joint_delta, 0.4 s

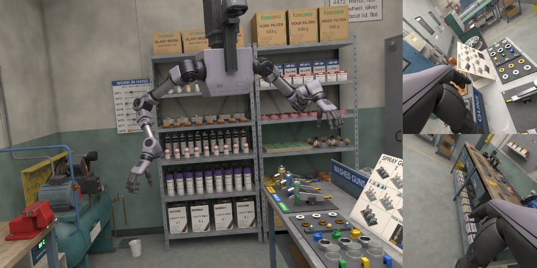R joints -55 44 101 -22 -39 106, 171 -537 132, 0 0 -100, 64 -76 0, 96, tips 15 -12 123, 26 105 124, 5 106 125, -16 106 122, -40 102 103. L joints -16 48 137 28 -76 34, 400 362 363, 0 0 -100, -100 0 0, 96, tips 15 12 123, 26 -105 124, 5 -106 125, -16 -106 122, -40 -102 103. Torso joints 734. Base. Camera 1773 -673 583, -95 27 -13, 28 96 -8

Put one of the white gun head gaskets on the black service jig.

R500501500500501501500i500500500r500500500 L502498500499497498500 B482459606
